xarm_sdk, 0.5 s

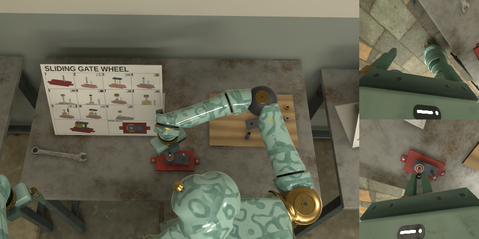R 434 23 947, 0 1 -100, 25 -97 -1, 14. L 319 486 1142, 0 0 -100, 23 -97 0, 110. Base. Camera -62 150 2222, 42 -14 -90, -33 -95 0
right.set_servo_cartesian([433.7, 22.6, 947.2, -179.6, -0.2, 14.2])
right.set_gripper_position(111)
left.set_servo_cartesian([318.9, 485.6, 1141.6, -180.0, 0.0, 13.4])
left.set_gripper_position(850)
base.move(0.0, 0.0, 0.0)

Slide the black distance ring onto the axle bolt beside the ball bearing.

right.set_servo_cartesian([433.8, 21.4, 941.2, -179.7, -0.2, 14.2])
right.set_gripper_position(3)
left.set_servo_cartesian([318.8, 485.6, 1141.6, -180.0, 0.0, 13.4])
base.move(0.1, 0.2, 0.0)
